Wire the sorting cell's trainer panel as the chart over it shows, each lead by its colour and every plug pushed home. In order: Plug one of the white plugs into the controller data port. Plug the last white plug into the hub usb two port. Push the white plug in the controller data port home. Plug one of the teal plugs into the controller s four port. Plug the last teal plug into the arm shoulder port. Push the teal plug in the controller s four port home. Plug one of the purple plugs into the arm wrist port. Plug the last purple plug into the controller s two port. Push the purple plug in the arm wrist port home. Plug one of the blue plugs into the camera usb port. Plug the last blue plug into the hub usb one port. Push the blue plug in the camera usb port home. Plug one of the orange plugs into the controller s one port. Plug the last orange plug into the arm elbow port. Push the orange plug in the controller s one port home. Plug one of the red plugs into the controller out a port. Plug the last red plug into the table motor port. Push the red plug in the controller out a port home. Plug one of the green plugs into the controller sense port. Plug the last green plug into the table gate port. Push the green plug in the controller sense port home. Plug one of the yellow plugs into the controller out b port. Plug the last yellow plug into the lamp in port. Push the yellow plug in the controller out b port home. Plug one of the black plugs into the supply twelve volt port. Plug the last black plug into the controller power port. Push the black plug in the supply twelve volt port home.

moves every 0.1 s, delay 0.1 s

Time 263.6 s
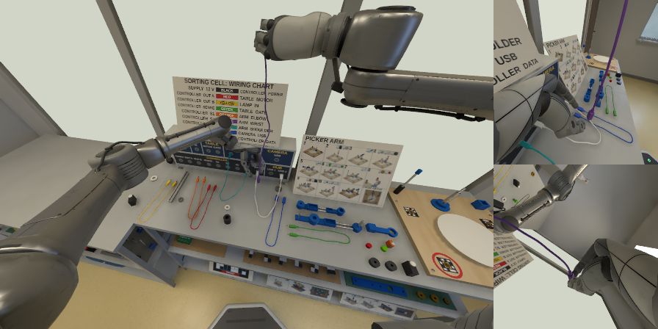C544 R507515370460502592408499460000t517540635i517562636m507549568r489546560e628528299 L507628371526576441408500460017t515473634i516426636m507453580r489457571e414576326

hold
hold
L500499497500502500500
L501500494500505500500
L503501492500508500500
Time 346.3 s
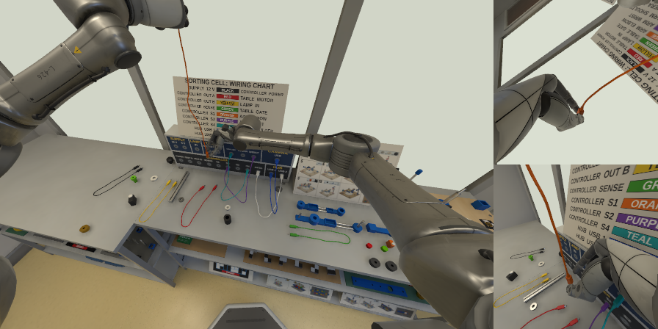C544 R456619395442577472457500590012t515530634i516571636m507547581r489543572e569572333 L450507402487508599401501487000t517460634i517439636m507451567r488453560e372546306

R498499494t501503500i501494500
R500499496500499500500t500503500i500494499
Rt500503500i500494499
Rt500504500i500495500
R501499498t500504500
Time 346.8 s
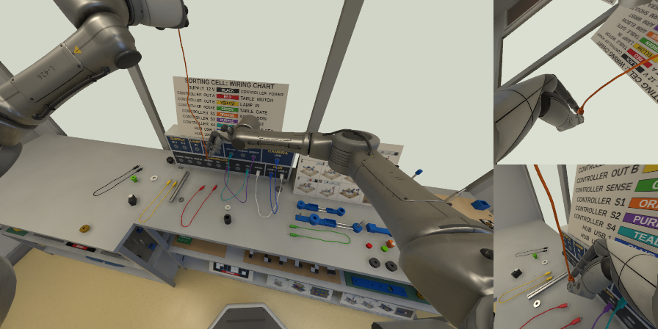C544 R455619393443577470454500589003t516535634i517561635m507547581r489543572e568570333 L450507402487508599401501487000t517460634i517439636m507451567r488453560e372546306

Rt500501500i500499500
Rt501512496i502488495m500500498r500500498
Rt502524490i504476488m500500496r500500497
Rt503532485i506469483r500500497
Rt503531486m500500496r500500497
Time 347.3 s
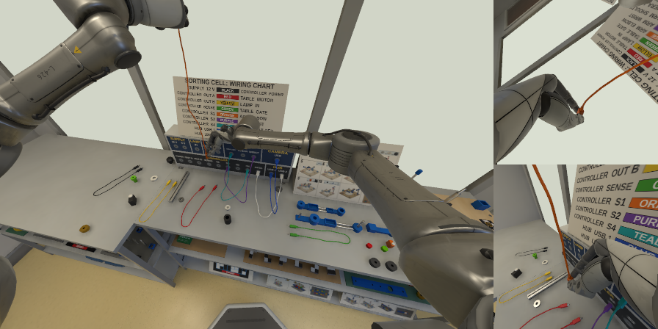C544 R455619393443577471454500589000t517538634i520559635m507547578r489543569e568570333 L450507402487508599401501487000t517460634i517439636m507451567r488453560e372546306

Rt504531486m500500497r500500497
Rt503530487m500500497r500500497
Rt502523490i504478489m500500497r500501497
R504496499502499499500t503526487i505475486m500500497r500501497 L501504499499501500500
R508493499505499498500t500498502i499505502m500500507r500500506 L501512501497502500500
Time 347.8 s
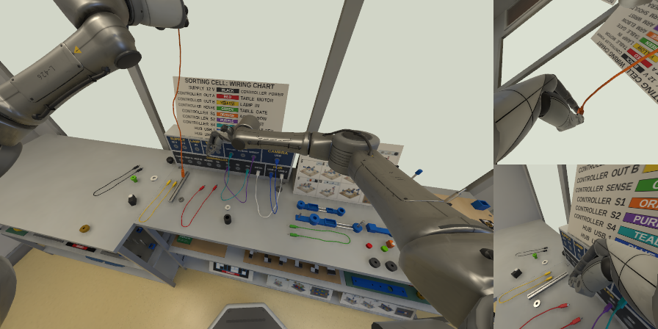C544 R455619393443577471454499589000t517543632i519553633m507547572r489544564e568570333 L450507402488508599401501488000t517460634i517439636m507451567r488453560e372546306

R514488500509497495500t500500502i500502502 L502523502495503499500
R518485501513496493500 L503533504493504498500
R521481502515495492500t501504501i500499501 L503540505492505497500
R523481502516495492500t501508498i501493498 L502543506491505497500
R516487501511496494500t502521492i503480491m500500497r500500497 L501529503494504499500
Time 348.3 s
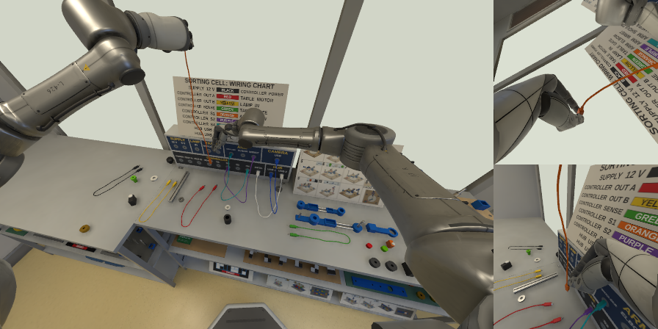C544 R465612395455588487447486583000t517543635i518556636m507547580r489543571e576564333 L450525405495521598400503495000t517460634i517439636m507451567r488453560e369552304

R507495499t503523491i504477490
Rt501513495i501486495m500500496r500500497 L501500498499500500500t504482494i504520492m500500501
Rt501503499i500497499m500500497r500500497 Lt503484495i503518493
Rm500500497r500500497
Rt500502499i500502500m500500497r500501498 Lt504484495
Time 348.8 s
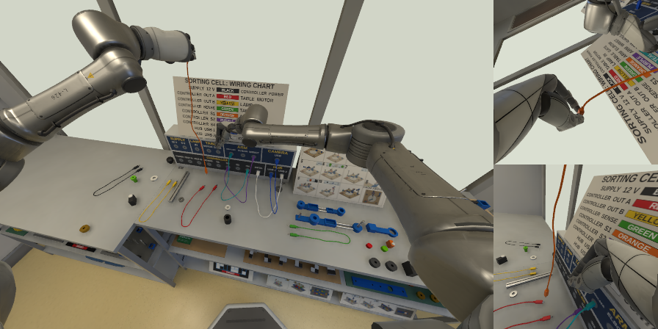C544 R466611396457590489445484582000t517542635i518554635m507547575r489544566e577563333 L450528405497523597400503496000t517461635i517439636m507451568r488453560e369553303

Rm500500501r500501501
R503499496500501500500t500502499i499503501r500500502 L501497498
R507501489498503501500t499496500i499509502m500500504r500500503 L502491495
R513505479496505503500t498488499i498519502m500500504r500499504 L503482492501499501500
R521509467494509505500t497484499i498519500m500500504r500499504 L505471488502498501500
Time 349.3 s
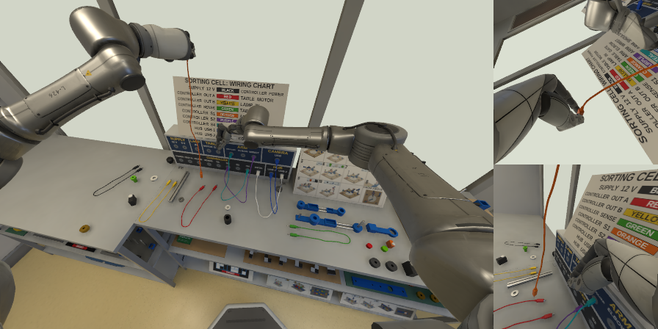C544 R468611393456589489448485584000t517540635i518558636m507547577r489544568e580564332 L451527404497523597400503496000t517461635i517439636m507451568r488453560e369552303

R528511459492512507500t498488499 L507464485502497501500
R531513453490513508500t499494500r500500501 L507459483502497501500
R530513452489513508500i500503499 L506458482502497501500
R526512456490513507500 L505461482502497502500
R516508466491511506500t500501500e519525478 L505467481502497502500
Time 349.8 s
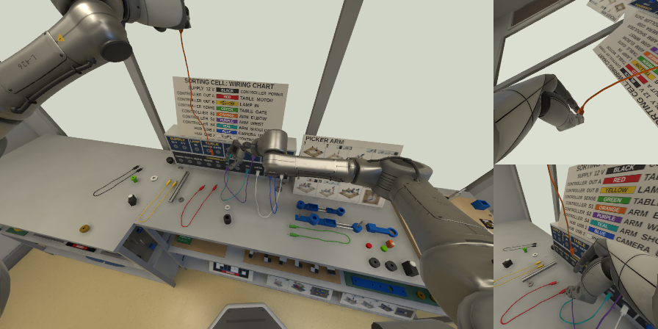C544 R482618370442580487472494596019t514526634i516575636m507547580r489543571e601586317 L452506396491519598400501490000t517461635i517439636m507451568r488453560e370539305

R499501485493508505500e500512494 L506476479503497501500
R481494503496504503500 L506486478503496501500
R468488519498502501500 L505495478503496502500
R466485524 L505499479502496502500
R473487519 L504499483502497501500
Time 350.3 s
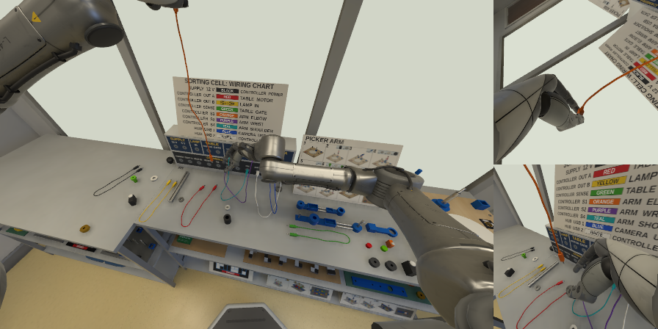C544 R474615371437576487480500598018t515527634i516575636m507547580r489543571e596589318 L455499387485514598401499485000t517461635i517439636m507451568r488453560e371535305

R484491511 L504498488
R494495504 L504498493501499500500t504483494
hold
R501499499
hold
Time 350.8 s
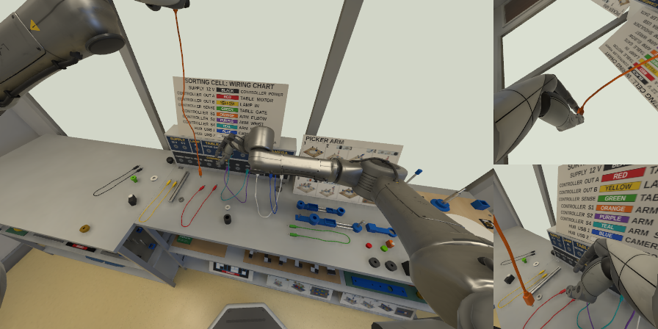C544 R468613376437576487480500598018t515527634i516575636m507547580r489543571e588586323 L456499383482513598402499482000t517460635i517439636m507451568r488453560e371535305

hold
hold
L501499498
R501499499
L501499498
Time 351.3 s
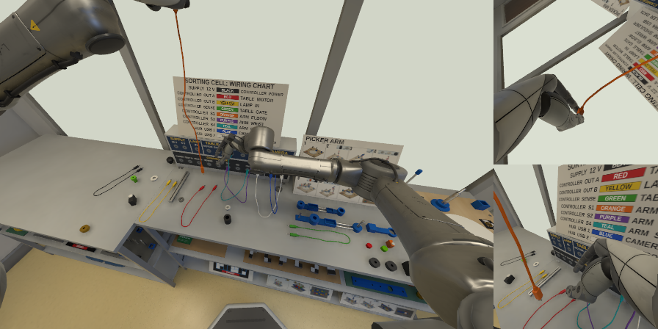C544 R468613376437576487480500598018t515527634i516575636m507547580r489543571e588586323 L456499383482513598402499482000t517460635i517439636m507451568r488453560e372535305

hold
R500499499
hold
hold
hold
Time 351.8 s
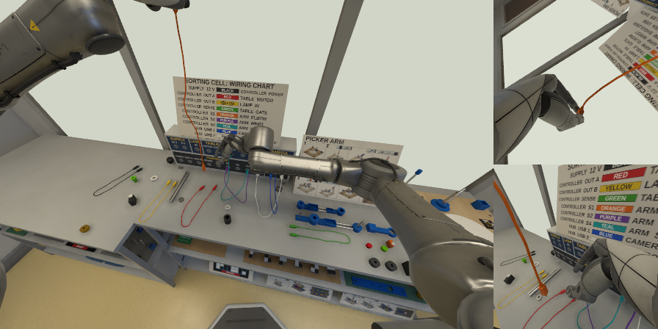C544 R468613376437576487480500598018t515527634i516575636m507547580r489543571e588586323 L456499383482513598402499482000t517460635i517439636m507451568r488453560e371535305

hold
hold
hold
hold
hold
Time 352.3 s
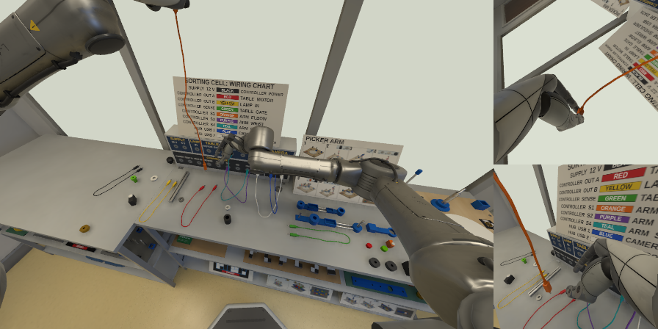C544 R468613376437576487480500598018t515527634i516575636m507547580r489543571e587586323 L456499383482513598402499482000t517460635i517439636m507451568r488453560e371535305

hold
R497499497500498500500
R493499495500496500500
R488500492500495500500
R485500491500494500500
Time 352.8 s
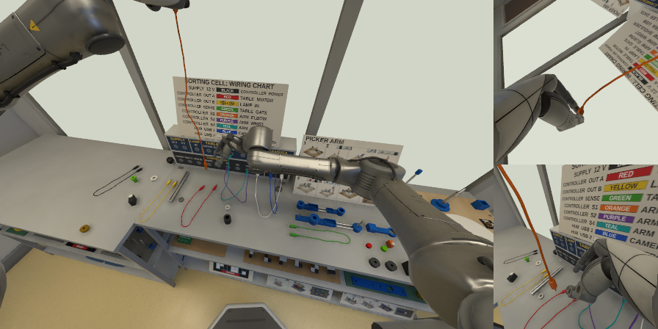C544 R466613375437576485476500597018t515527634i516575636m507547580r489543571e587586324 L456499383482513598402499482000t517460635i517439636m507451568r488453560e371535305

R487500491500494500500
R491499493500495500500
R496499496 L501499498
hold
hold
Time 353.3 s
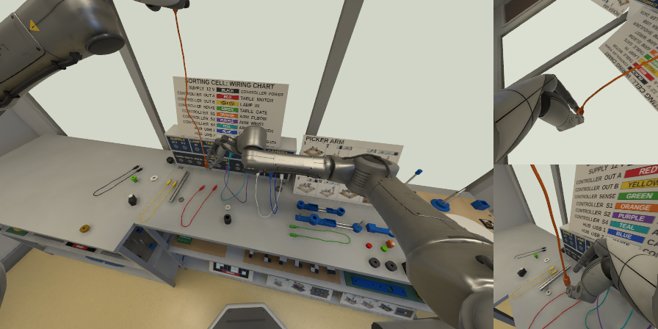C544 R461613372439577480469500595018t515527634i516575636m507547580r489543571e583585325 L456499383482513598402499482000t517460635i517439636m507451568r488453560e372535304

hold
hold
hold
hold
hold
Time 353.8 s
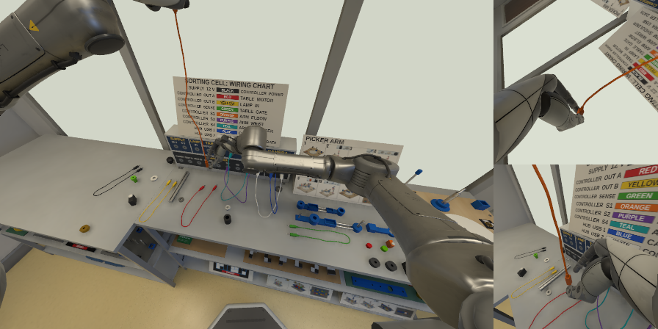C544 R461613372439576480469500595018t515527634i516575636m507547580r489543571e583585325 L456499383482513598402499482000t517460635i517439636m507451568r488453560e371535304

hold
hold
hold
hold
hold
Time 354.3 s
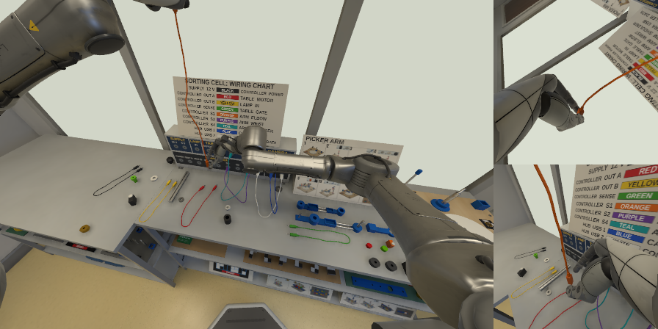C544 R461613372439576480469500595018t515527634i516575636m507547580r489543571e583585325 L456499383482513598402499482000t517460635i517439636m507451568r488453560e371535304

R498500499500498500500t500501501i500497500
R495500499500497500500t501504501i500494500
R496500499
R498500499500499500500t501506500i500494500
Rt501506500i500494500
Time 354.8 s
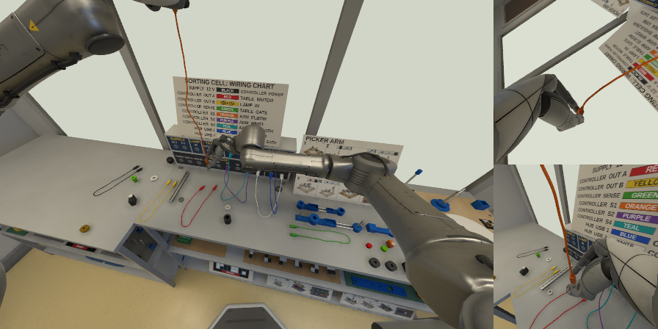C544 R459613372439577478466500594012t515530635i517570636m507547580r489543571e582584326 L456499383482513598402499482000t517460635i517439636m507451568r488453560e371535304

Rt501506500i500494500
Rt501506500i501494500
Rt501506500i501494500
Rt501506500i501494500
Rt501507498i501492497
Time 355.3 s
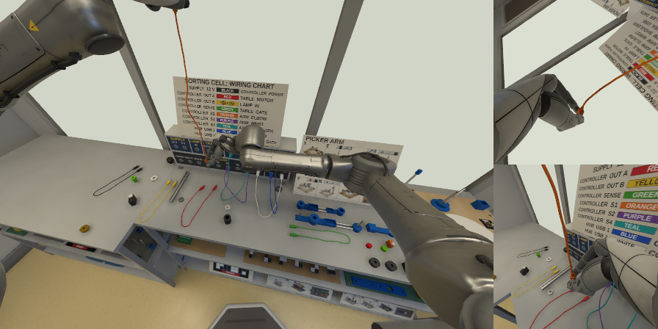C544 R459613372440577478466500594001t516538635i517562637m507547580r489543571e582584326 L456499383482513598402499482000t517460635i517439636m507451568r488453560e371535304

Rt504519493i504480491m500500497r500501497
Rt503531485i506469483r500500497
Rt504534483i506467482m500500496r500500497
Rt504533484i504466482m500500497r500500497
Rt504533484m500500497r500500497
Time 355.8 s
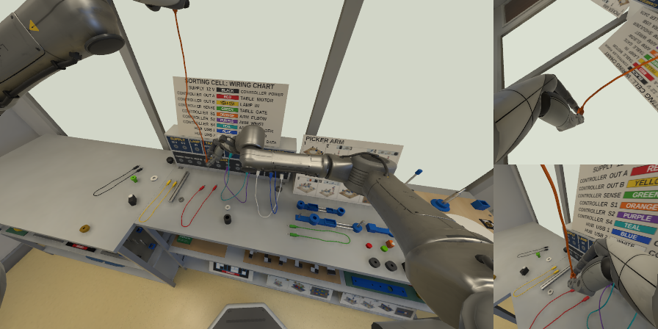C544 R459613372440577478466500594000t517540634i518560636m507547576r489543568e582584326 L456499383482513598402499482000t517460635i517439636m507451568r488453560e371535304

Rt504533484m500500497r500500497 L501500499
R503497499502499498500t504533484i506466482m500500497r500501497 L501505500499501500500t505483494
R506494500504498497500t504532485m500500497r500501497e503487504 L501512501498502500500t505483494
R510490501508496495500t504532485m500500497r500501497 L500523502496503499500t505483494
R513487502511495493500t504533485m500500497r500501497 L500532504494504498500t505483494
